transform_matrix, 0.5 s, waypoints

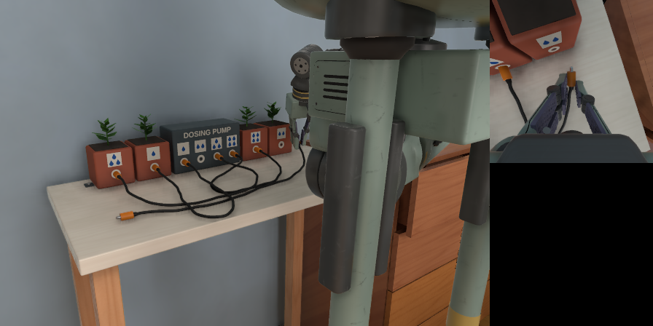R 686 -294 62, 33 -21 -92, -36 -93 8, 13. Base. Camera -136 432 315, 80 -52 -28, -55 -84 -1
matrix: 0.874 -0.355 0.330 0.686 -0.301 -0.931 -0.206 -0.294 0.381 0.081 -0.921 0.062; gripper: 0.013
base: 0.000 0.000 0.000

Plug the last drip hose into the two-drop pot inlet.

matrix: 0.980 -0.070 0.184 0.710 -0.059 -0.996 -0.064 -0.291 0.188 0.051 -0.981 0.049; gripper: 0.000
